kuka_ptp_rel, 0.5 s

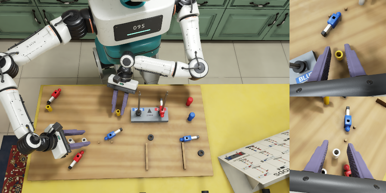R joints 89 71 -101 81 -50 80 -98, 434 -338 86, -11 61 -79, 98 17 0, 46. L joints 69 -3 -94 114 -148 90 81, 346 -161 66, 50 -35 -79, -57 -82 0, 34. Torso joints 293. Base. Camera 766 -221 1103, -39 18 -90, 32 95 5

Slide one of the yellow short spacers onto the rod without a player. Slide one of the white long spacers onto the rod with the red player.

R: PTP_REL {A1 -2.84, A2 -1.55, A3 -3.78, A4 -1.65, A5 1.06, A6 -5.10, A7 -4.35}
R: GRIP(34.4)
L: PTP_REL {A1 -2.37, A2 0.36, A3 -3.49, A4 -2.05, A5 -3.58, A6 -2.92, A7 0.81}
SET_torso({t1 1.2})
